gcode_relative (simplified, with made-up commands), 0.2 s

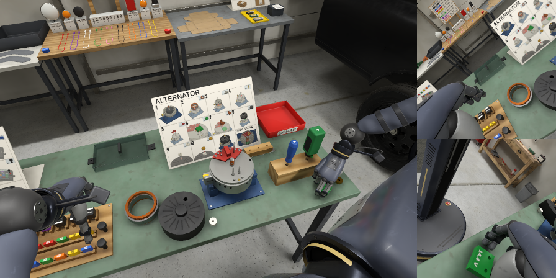R 275 -300 19, 0 0 -100, -21 98 0, 54, tips 15 12 124, 24 81 125, 6 81 125, -10 40 66, -22 39 59. L 461 400 323, 0 0 -100, -94 34 0, 96, tips 15 12 123, 21 -106 124, 4 -106 125, -13 -107 122, -28 -104 102. Base. Camera 91 310 804, 59 -37 -71, -56 -82 -4

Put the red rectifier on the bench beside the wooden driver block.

T1 G91 G1 X-0.1 Y0.1 Z27.3 A0.0 B0.0 C0.0 S54.4
